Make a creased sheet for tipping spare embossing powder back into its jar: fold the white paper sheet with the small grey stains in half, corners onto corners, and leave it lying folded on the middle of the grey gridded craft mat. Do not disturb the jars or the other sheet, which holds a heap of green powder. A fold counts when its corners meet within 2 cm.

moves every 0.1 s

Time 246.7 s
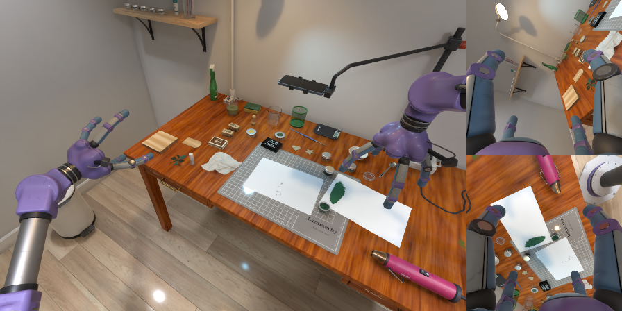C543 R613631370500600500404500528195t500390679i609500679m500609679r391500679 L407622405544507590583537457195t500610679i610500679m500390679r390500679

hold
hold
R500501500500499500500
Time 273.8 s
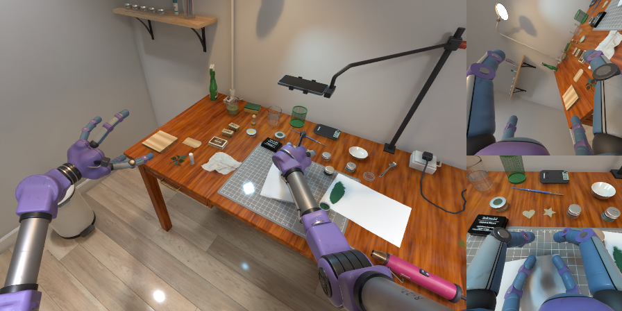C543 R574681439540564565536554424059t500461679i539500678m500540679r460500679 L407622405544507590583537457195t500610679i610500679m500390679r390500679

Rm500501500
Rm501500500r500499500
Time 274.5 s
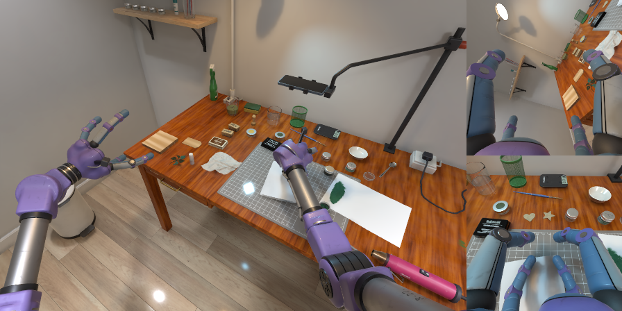C543 R574678439540565565536554424060t500461679i539500678m500540679r460500679 L407622405544507590583537457195t500610679i610500679m500390679r390500679

R518459480t500480500i520500500m500519500r480500500
R523465472500500500500
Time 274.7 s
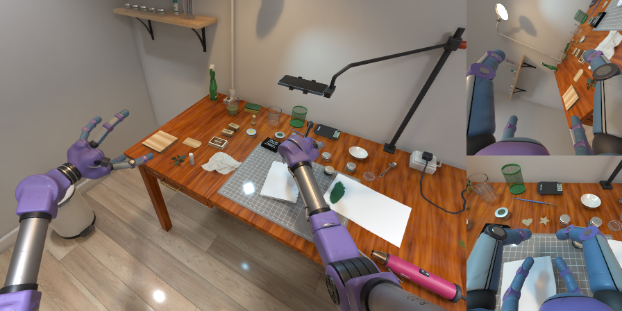C543 R577669436540564565536554424076t500452679i547500679m500547679r453500679 L407622405544507590583537457195t500610679i610500679m500390679r390500679

R525472464m500509500r491500500
R524477459
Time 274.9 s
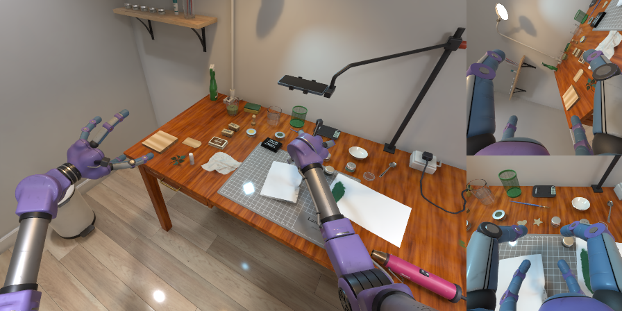C543 R583661427540564565536554424098t500441679i558500679m500558679r441500679 L407622405544507590583536457195t500610679i610500679m500390679r390500679

R524484456
R524487454
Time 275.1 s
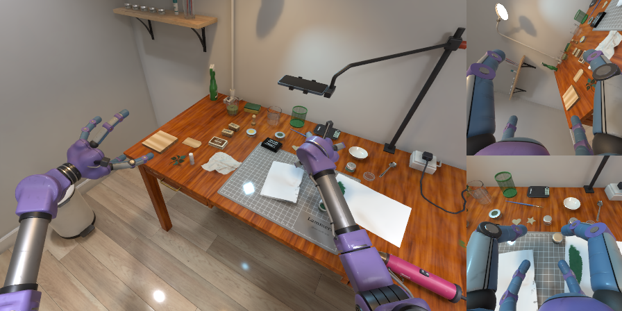C543 R588657418540564566536555424099t500440679i559500679m500559679r441500679 L407622405544507590582536457195t500610679i610500679m500390679r390500679

R524491453
R522494453
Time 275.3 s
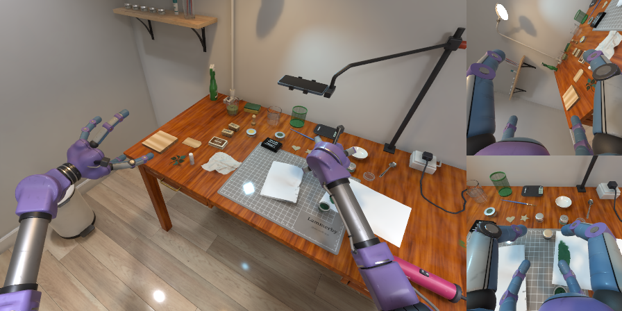C543 R593655408540564566536555425099t500440679i559500679m500559679r441500679 L407622405544507590582536457195t500610679i610500679m500390679r390500679

R518497459
R514498469
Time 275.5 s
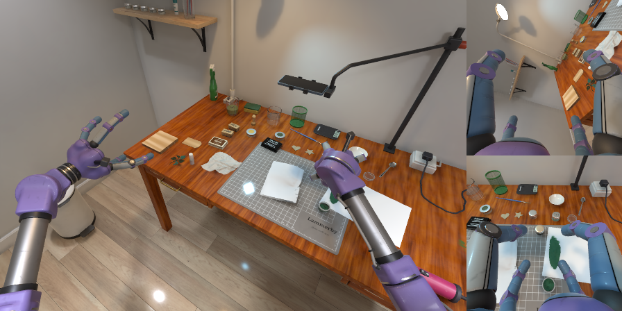C543 R596654399540564566536555425099t500440679i559500679m500559679r441500679 L407622405544507590582537457195t500610679i610500679m500390679r390500679

R508500483
R503500494
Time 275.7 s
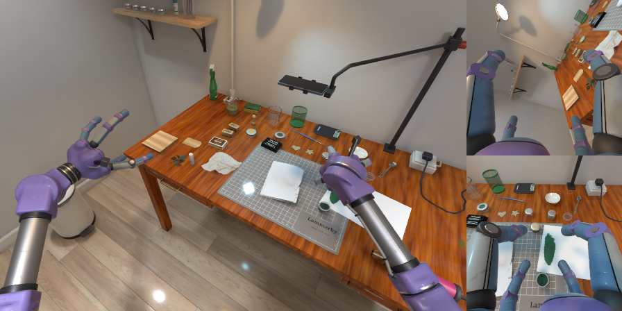C543 R598654394540564566536554424099t500440679i559500679m500559679r441500679 L407622405544507590582537457195t500610679i610500679m500390679r390500679

hold
hold
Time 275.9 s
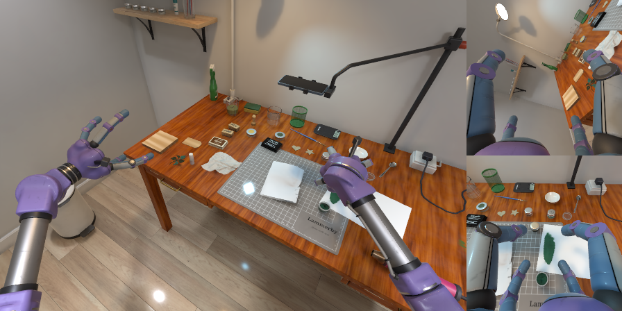C543 R598654394540564565536554424099t500440679i559500679m500559679r441500679 L407622405544507590583536457195t500610679i610500679m500390679r390500679

hold
hold
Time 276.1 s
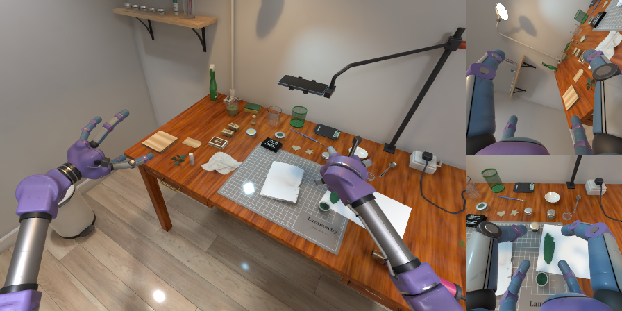C543 R598654394540564565536554424099t500440679i559500679m500559679r441500679 L407622405544507590583537457195t500610679i610500679m500390679r390500679

hold
hold
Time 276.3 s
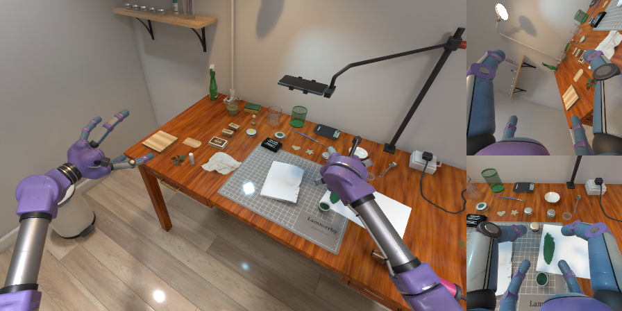C543 R598654394540564565536554424099t500440679i559500679m500559679r441500679 L407622405544507590583537457195t500610679i610500679m500390679r390500679

hold
hold
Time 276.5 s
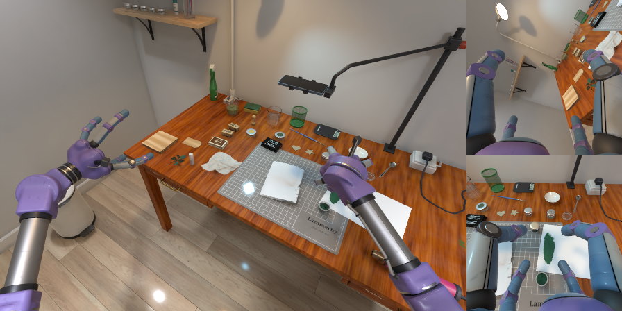C543 R598654394540564565536554424099t500440679i559500679m500559679r441500679 L407622405544507590583537457195t500610679i610500679m500390679r390500679

hold
